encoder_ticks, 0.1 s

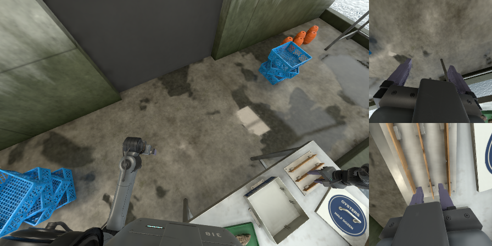R joints 41 78 -86 50 -49 19 125, 265 -755 83, 0 0 -100, -83 -56 0, 40. L joints -22 1 -1 123 4 -101 -2, 304 245 109, 0 0 -100, 0 -100 0, 94. Torso joints 612. Base. Camera 216 5 869, 37 4 -93, 10 -100 0
2519,2940,1073,2622,1491,2261,3468,40,1802,2063,2031,3446,2089,896,2029,94,612,0,0,2048

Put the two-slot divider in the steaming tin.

2502,2878,1063,2528,1510,2291,3450,24,1801,2063,2031,3446,2089,896,2029,94,612,0,0,2048
